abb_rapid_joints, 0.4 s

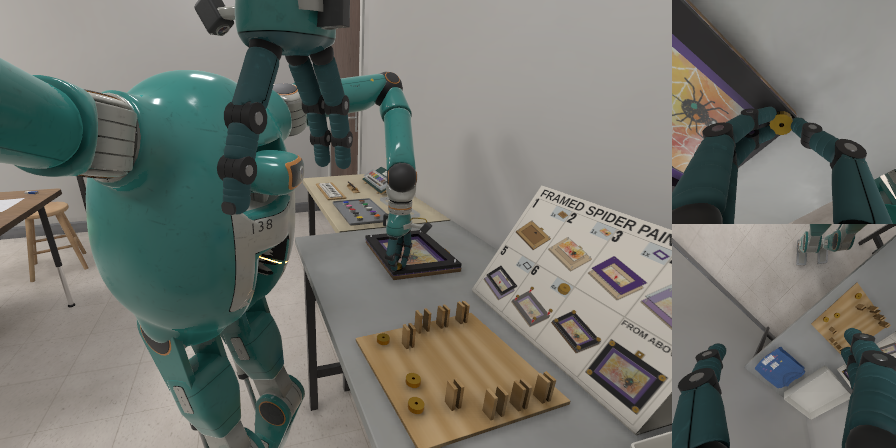R joints 96 81 -47 107 115 -116 -33, 370 -286 1195, 0 0 -100, 0 100 0, 126, tips 0 -75 146, 12 74 147, -12 74 147. L joints 85 83 -113 128 -110 51 -30, 302 318 803, 0 0 -100, -13 -99 0, 15, tips 0 16 145, 12 -16 146, -12 -16 146. Torso joints 483. Base. Camera 529 -545 1264, -39 84 -37, 91 42 -1
T_ROB_R: MoveAbsJ [95.6,80.6,-47.2,106.9,115.3,-115.5,-33.2], vmax, fine, tool0;
T_ROB_R: g_MoveTo 126.1;
T_ROB_R: Set_thumb [0.0,-74.9,145.6];
T_ROB_R: Set_index [11.5,73.7,146.7];
T_ROB_R: Set_middle [-11.5,73.7,146.7];
T_ROB_L: MoveAbsJ [85.4,83.4,-113.3,128.1,-110.0,50.7,-30.3], vmax, fine, tool0;
T_ROB_L: g_MoveTo 15.0;
T_ROB_L: Set_thumb [0.0,15.9,144.7];
T_ROB_L: Set_index [11.5,-16.4,146.5];
T_ROB_L: Set_middle [-11.5,-16.1,146.0];
Set_torso [483.1];
Set_base [0.0,0.0,0.0];

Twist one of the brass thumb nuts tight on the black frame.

T_ROB_R: MoveAbsJ [95.5,80.7,-47.1,107.0,115.3,-115.5,-33.2], vmax, fine, tool0;
T_ROB_R: Set_index [11.5,73.6,146.8];
T_ROB_R: Set_middle [-11.5,73.6,146.8];
T_ROB_L: MoveAbsJ [86.2,83.8,-114.6,128.6,-110.4,49.8,-53.7], vmax, fine, tool0;
T_ROB_L: g_MoveTo 0.1;
T_ROB_L: Set_thumb [0.0,-5.8,133.9];
T_ROB_L: Set_index [11.5,3.2,138.6];
T_ROB_L: Set_middle [-11.5,2.1,138.5];
Set_base [-0.2,-0.1,0.0];
